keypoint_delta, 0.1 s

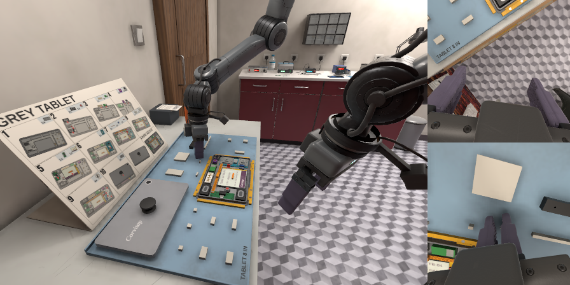R -57 372 618, -3 100 -1, -22 0 98, 12. L 167 257 285, -16 96 23, 82 0 58, 94. Base. Camera 395, -1 47 88, 100 1 0

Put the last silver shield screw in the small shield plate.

R498501500502499500500499499 L500500500 B500500500
